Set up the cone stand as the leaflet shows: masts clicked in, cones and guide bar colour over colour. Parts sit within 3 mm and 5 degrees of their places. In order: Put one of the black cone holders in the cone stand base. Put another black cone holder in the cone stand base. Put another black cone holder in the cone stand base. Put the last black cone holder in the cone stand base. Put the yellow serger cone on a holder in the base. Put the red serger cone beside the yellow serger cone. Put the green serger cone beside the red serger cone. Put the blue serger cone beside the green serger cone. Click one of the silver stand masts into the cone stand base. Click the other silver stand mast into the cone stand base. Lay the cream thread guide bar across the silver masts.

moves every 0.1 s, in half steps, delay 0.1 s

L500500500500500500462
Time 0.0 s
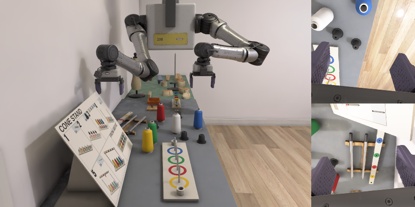C516 R446560506500600500400500506094e486542571 L556560536500600500600500494094e633521563

L500506496500502500500
L499514490500504500500
L498532480500508500500
L497550466500514500500
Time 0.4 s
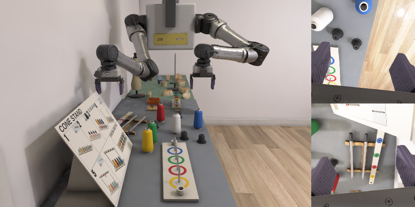C516 R446560506500600500400500506094e486542571 L556564533500600500600500491083e632522563

L498566454500520500500
L497580444500524500500
L497586440500526500500
L497588440498528500500
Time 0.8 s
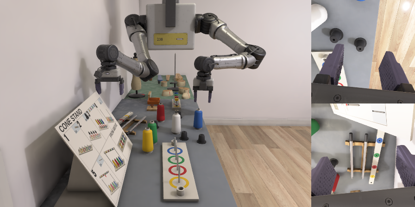C516 R446560506500600500400500506094e486542571 L555580522500600501596500473056e626526562

L497586442498528500500
L497584446498530500500
L496572452498528500500
L497558462500524500500
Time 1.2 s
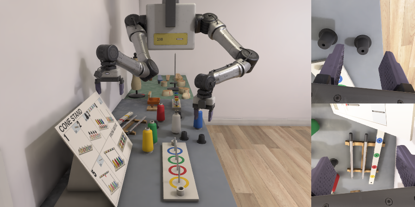C516 R446560506500600500400500506094e486542571 L555598510500600500588500453056e616531560

L498540476500518500500e473504490
L499524488498510500500
L501510494498506500500
hold
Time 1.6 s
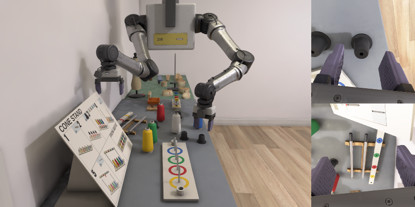C516 R446560506500600500400500506094e486542571 L555605507500600500583500445056e612532558

hold
hold
L500500498
L497506494
L493514491
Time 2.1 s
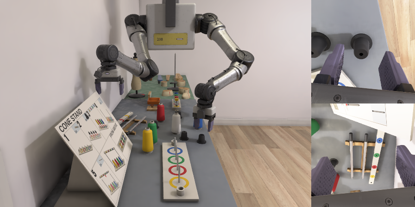C516 R446560506500600500400500506094e486542571 L555605506500600500583500445056e611532558

L489526489
L489536487
L493540491
L497538494500498500467
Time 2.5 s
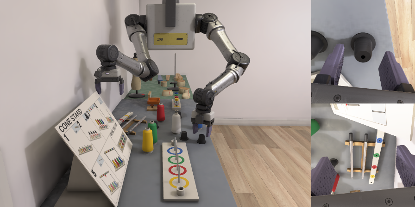C516 R446560506500600500400500506094e486542571 L552612503500600500583500445056e605535558

L500528498
L500514500
L500504500
L500502500
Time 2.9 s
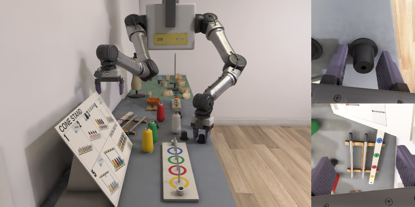C516 R446560506500600500400500506094e486542571 L552616503500600500584500445037e603537558

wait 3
L500500500500500500493
hold
hold
R500496500 L500498500
R500488500e500488500 L500488500e502484498
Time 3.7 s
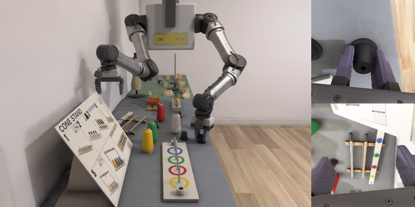C516 R446560506500600500400500506094e486542571 L552616503500600500584500445029e603537558

R500476500e500474500 L500474500e500470498
R500462498e500462500 L502462498e500462500
R500454500e500458498 L500454500e504458500
R500450500e500458498 L500450500e506456499
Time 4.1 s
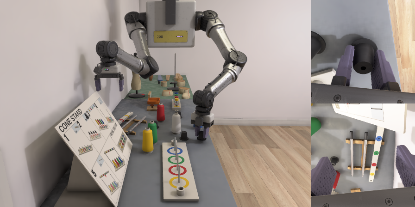C516 R446553506500600500400500506094e486535570 L552610503500600500584500446029e603529558

R500456500e500460498 L500454500e502458500
R500460500e500460500 L500460500e500460500
R500462500e500460500 L500462500e498460500
R500462500e500460500 L500460500e498460500
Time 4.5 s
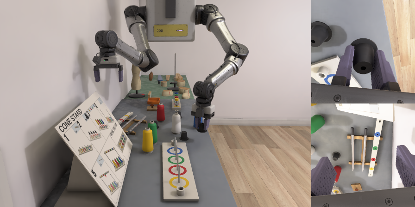C516 R446543506500600500400500506094e486526570 L552600503500600500584500445029e604519558

R500460500e500460500 L500460500e500460500
R500460500e500460500 L500462500e500460500
R500460500e500460500 L500460500e500460500
R500462500e500460500 L498460500e500460500
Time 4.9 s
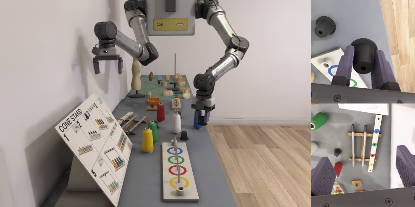C516 R446534506500600500400500506094e486517570 L553591503500600500584500446029e604511558

R500462500e500462500 L500460500e500460500
R500462500e500462502 L500462500e500462500
R500464500e500462502 L500464500e498462500
R500472500e500464504 L500472500e494464503
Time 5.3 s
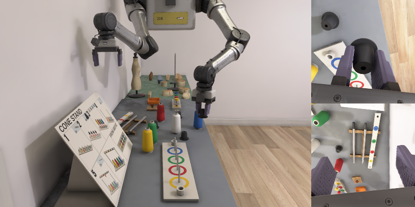C516 R446526506500600500400500506094e486508570 L552582503500600500584500446029e604502558

R500484500e500476504 L500484500e494476503
hold
hold
hold
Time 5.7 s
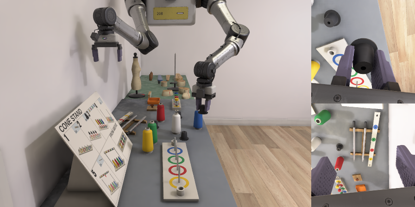C516 R446523506500600500400500506094e486505571 L552579503500600500584500445029e603499558

hold
hold
hold
R498502502500502502500
R497510506500504504500
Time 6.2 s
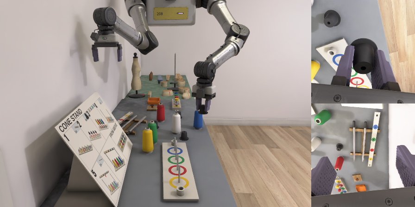C516 R446523506500600500400500506094e486505571 L552579503500600500584500445029e603499558

R493518513499508506500e492522519
R492524519499510508500e486532527
R490532523499512512500e485536535
R492538527497514514500e486540543
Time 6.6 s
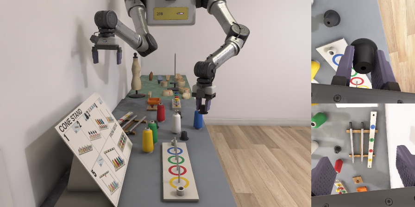C516 R444527509494600500401494513094e484512577 L552579503500600500584500445029e603499558

R493544533495516514500e483546554
R495548541495516514500e479550564
R502552544495514516500e478552572
R510558549493512515500e477552582
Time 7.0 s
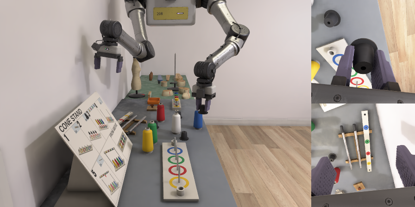C516 R443537517482598498405483525094e480522590 L552579503500600500584500445029e603499558

R517562557493512513500e476548592
R526564566493510511500e475544601
R536564571491508509500e475540607
R547564578492506505500e473532611
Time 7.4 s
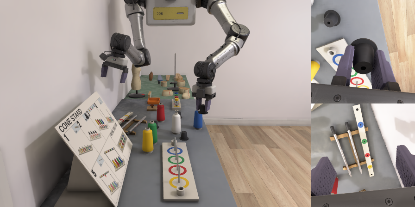C516 R448551530472596494409476534094e475532612 L552579503500600500584500445029e603499558

R558564587494506499500e474524615
R564564595494504495500e474516617
R569560602495502492500e474508617
R574554610499502488500e476498613
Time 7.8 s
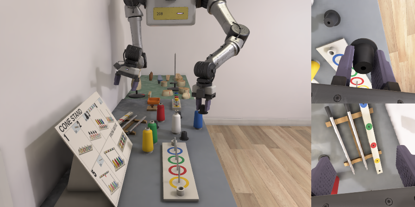C516 R461565550473596490410478538094e469536638 L552579503500600500584500445029e603499558

R576546614501504486500e477492606
R576538616503504484500e477486600
R572528614504504482500e478482592
R568520609506504481500e481478582
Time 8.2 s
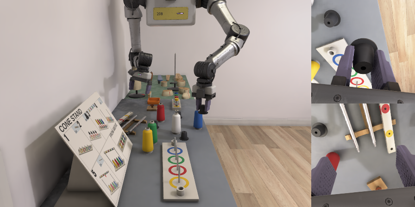C516 R478574575483598491409488540094e464533661 L552579503500600500584500445029e603499558

R561514599509504483500e484476570 L500500500
R552508588509504485500e485478560
R545502574507504487500e488480549
R533500559505504490500e489484537
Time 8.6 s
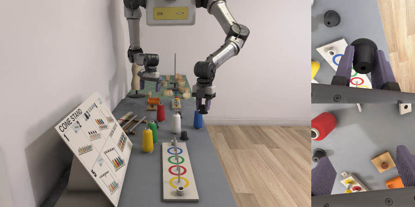C516 R491577597495600497410497543094e461528674 L552579503500600500584500445029e603499558

R524498540505502492500e492488525
R512500523e497494514
R505500508502500498500e499498506
hold
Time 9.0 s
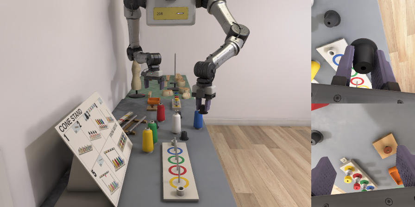C516 R495577605500600500410500544094e460526678 L552579503500600500584500445029e603499558

hold
hold
L503500510
L506500522
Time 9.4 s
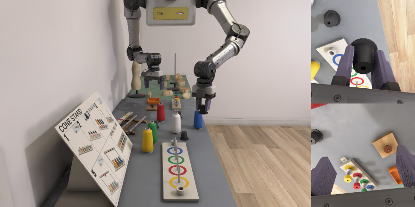C516 R495577604500600500410500544094e460526678 L552579503500600500584500445029e604499558

L509500537
L513500555
L520502575
L526502586
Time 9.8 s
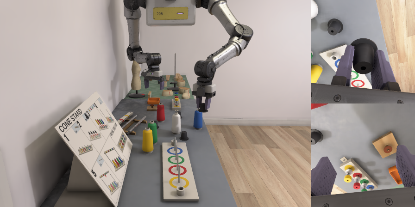C516 R495577604500600500410500544094e460526678 L555579513500600500584500445029e614500563

L524500592
L524500592e560498539
L524500594500502500500
L526500594
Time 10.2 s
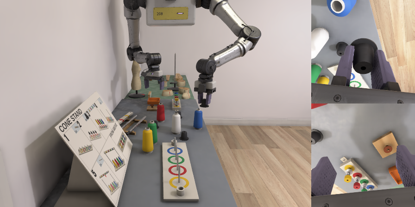C516 R495577604500600500410500544094e460526678 L560579534500600500584500445029e627501573

L524500592
L524500588
L521500577
L515500563
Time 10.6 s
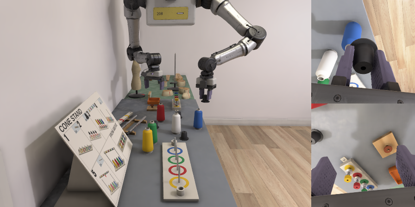C516 R495577604500600500410500544094e460526678 L566579554500600499583500445029e637501582

L510500541
L508500523
L503500512
hold
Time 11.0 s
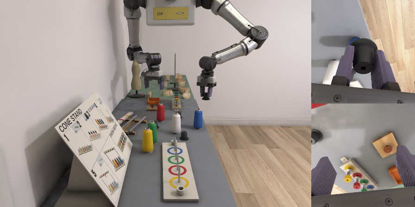C516 R495577604500600500410500544094e460526678 L568579562500600500583500445029e639501586

hold
hold
hold
B502500495
B505500487
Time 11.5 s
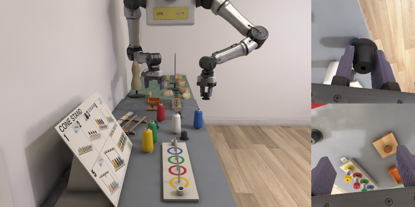C516 R495577604500600500410500544094e460526678 L568579562500600500583500445029e639501585

B509500477
B513500468
B517501460
B521502452
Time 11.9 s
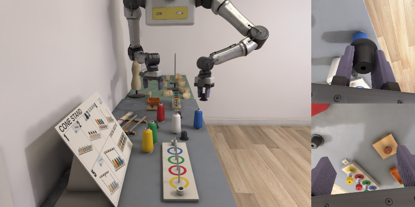C516 R492577602500600500414500551094e463526678 L561579554500600500579500438029e633501569

B524502444
B527503438
B529506432
B531508428
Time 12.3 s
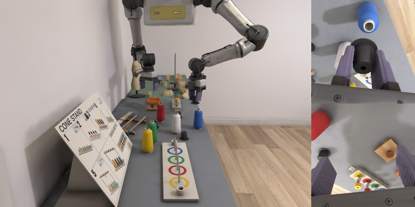C516 R485577597500600500425500566094e471526677 L544579538500600500566500425029e617501538

B533509424
B534512421
B534515420
B533516421
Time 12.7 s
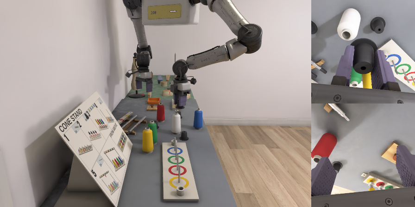C516 R478577591500600500442500582094e484526672 L522579519500600500547500412029e593501501

B531518422
B528520423
B526520426
B524519430
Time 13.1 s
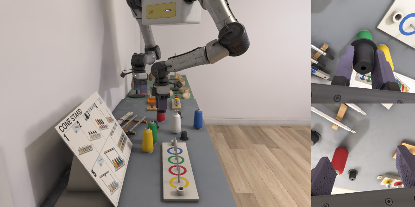C516 R474577586501600500463500593094e499526663 L499579506500600500525500403029e564501472

B520519435
B516519441
B514517449
L500500500 B511514457
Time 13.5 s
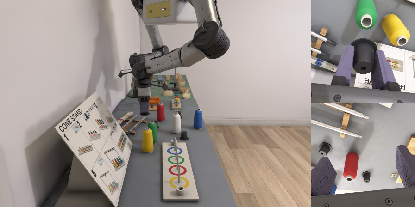C516 R472577583501600500482500598094e511526654 L482579499500600500505500400029e541501455

L497500501502500501500 B508511464
B506508473
B504506482
B502503492
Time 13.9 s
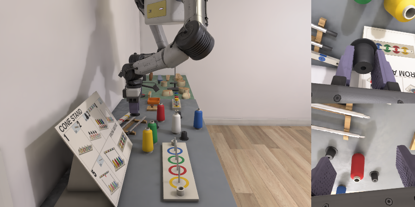C516 R472577582500600500492500600094e517526650 L472579498500600500495500400029e529501448

hold
hold
R499500506 L506500492500502500500 B500500500
R497498512500502500500 L512500479500506500500
